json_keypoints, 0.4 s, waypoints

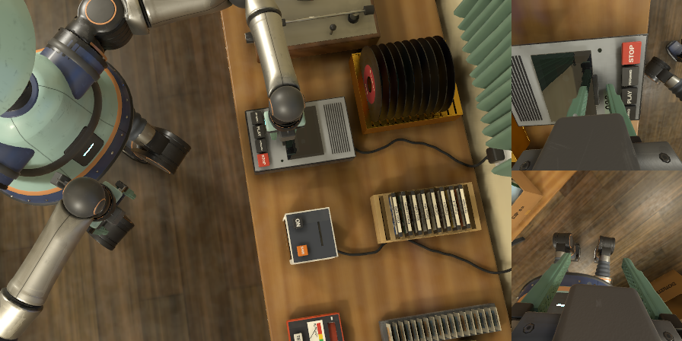R 295 -68 169, 0 0 -100, 0 -100 0, 80. L 462 292 71, 1 0 -100, -70 -72 -1, 28. Camera 604 -7 1331, -11 15 -98, 81 59 0
{"right": {"points": [295.2, -68.2, 288.9, 295.1, -18.2, 168.9, 295.1, -118.2, 168.9]}, "left": {"points": [460.9, 291.8, 190.9, 444.8, 275.0, 70.7, 478.6, 309.7, 71.1]}}

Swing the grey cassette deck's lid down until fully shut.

{"right": {"points": [294.8, -68.3, 289.6, 294.7, -18.3, 169.6, 294.8, -118.3, 169.6]}, "left": {"points": [440.1, 288.9, 262.3, 412.2, 259.8, 141.9, 470.1, 319.2, 142.7]}}
